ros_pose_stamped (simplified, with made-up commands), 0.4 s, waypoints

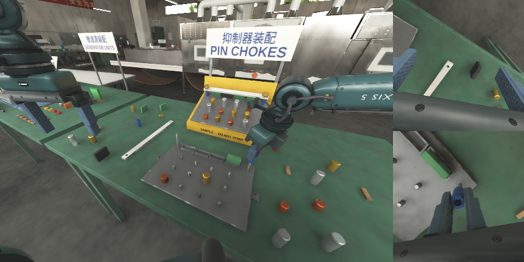R 433 -139 932, 13 12 -98, 64 -76 -1, 17. L 340 327 1060, 0 0 -100, 0 100 0, 110. Base. Head 6 34. Camera 117 9 1227, 82 8 -57, 10 -99 0
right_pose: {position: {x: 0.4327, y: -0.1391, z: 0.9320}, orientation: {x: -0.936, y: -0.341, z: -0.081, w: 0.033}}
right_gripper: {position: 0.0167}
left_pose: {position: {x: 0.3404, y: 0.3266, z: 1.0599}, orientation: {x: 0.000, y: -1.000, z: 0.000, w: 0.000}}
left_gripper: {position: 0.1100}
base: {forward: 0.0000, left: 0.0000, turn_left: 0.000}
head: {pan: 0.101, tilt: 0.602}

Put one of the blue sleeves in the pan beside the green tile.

right_pose: {position: {x: 0.4329, y: -0.1390, z: 0.9210}, orientation: {x: -0.936, y: -0.341, z: -0.081, w: 0.033}}
right_gripper: {position: 0.0001}
base: {forward: 0.0000, left: -0.0001, turn_left: 0.000}
head: {pan: 0.102, tilt: 0.602}
